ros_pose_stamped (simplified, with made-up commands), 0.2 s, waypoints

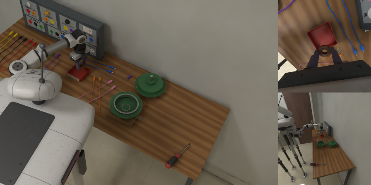R 752 121 98, -1 -1 -100, 91 -41 0, 38. Base. Camera -461 -525 1569, 61 14 -78, 32 -94 8
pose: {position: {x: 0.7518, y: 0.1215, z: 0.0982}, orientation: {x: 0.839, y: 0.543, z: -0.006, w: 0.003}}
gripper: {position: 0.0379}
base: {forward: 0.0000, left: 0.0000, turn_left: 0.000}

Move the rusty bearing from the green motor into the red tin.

pose: {position: {x: 0.7626, y: 0.1459, z: 0.0876}, orientation: {x: 0.839, y: 0.544, z: -0.003, w: 0.002}}
gripper: {position: 0.0004}
base: {forward: -0.0004, left: -0.0002, turn_left: 0.000}
